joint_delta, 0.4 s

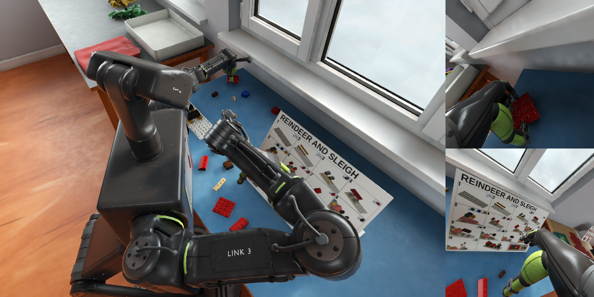R joints 114 12 -81 133 85 -103 119, 295 12 258, 0 0 -100, 100 0 0, 96, tips 15 -12 123, 21 106 124, 4 106 125, -13 107 122, -28 104 102. L joints 9 69 10 43 37 -57 44, 300 844 18, 1 1 -100, -14 -99 -1, 35, tips 16 -13 111, 15 -82 113, 6 -44 69, -10 -40 62, -21 -40 56. Torso joints 327. Base. Camera 169 -403 875, 3 66 -75, 100 -8 -2

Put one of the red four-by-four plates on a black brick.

L477518522526512474502485t500489498i501512497m500500497r500498497l500499498 B500500500
